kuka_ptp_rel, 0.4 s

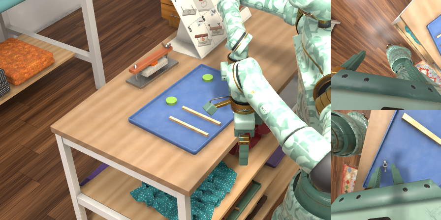R joints 108 39 -101 138 -124 100 -26, 348 -131 52, 1 -1 -100, 100 8 1, 28. L joints 143 77 -101 132 164 -132 106, 351 320 220, 0 0 -100, 0 -100 0, 110. Torso joints 228. Base. Camera 414 1307 1098, 10 -79 -61, -99 -8 -6

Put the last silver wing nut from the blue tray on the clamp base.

R: PTP_REL {A1 -1.80, A2 0.67, A3 0.23, A4 0.45, A5 -1.95, A6 0.20, A7 6.42}
